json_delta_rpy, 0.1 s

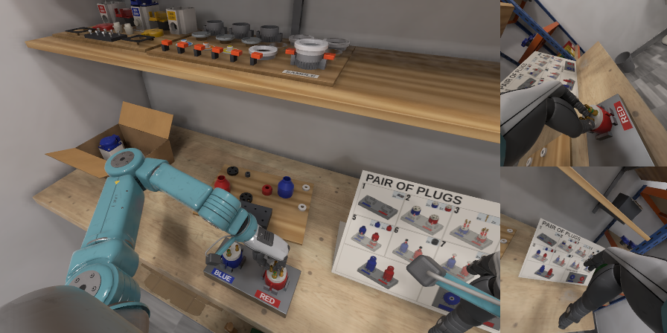R 491 -75 342, 9 11 -99, 99 6 10, 96, tips 15 -12 123, 21 106 124, 4 106 125. L 408 185 96, 8 -2 -100, -73 68 -7, 1, tips 16 -35 124, 17 -56 126, 7 -45 62. Base. Camera 202 -31 668, 42 64 -65, 84 -55 0

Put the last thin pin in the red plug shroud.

{"left": {"position": {"x": -0.1, "y": 0.0, "z": 2.2}, "grip": 0.03, "thumb": {"thumb_x": 0.1, "thumb_y": 1.3, "thumb_z": 0.1}, "index": {"index_x": -0.6, "index_y": -1.4, "index_z": 0.1}}}
